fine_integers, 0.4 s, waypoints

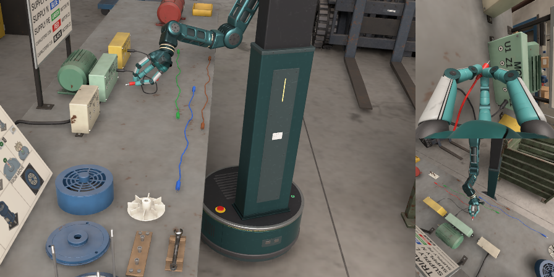R -27 571 68, -7 81 -58, 79 40 46, 3, tips 0 -14 152, 2 1 148, -11 7 152. Base. Camera -1762 945 815, 81 -32 -49, -34 -94 5
-2684,57088,6781,-10433,-22071,-10847,327,0,-1400,15237,235,136,14767,-1134,655,15210,0,0,0

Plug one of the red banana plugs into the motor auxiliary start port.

-2181,58908,6665,-13785,-20356,-12223,0,0,-573,14770,101,16,14660,-23,48,14600,70,0,0
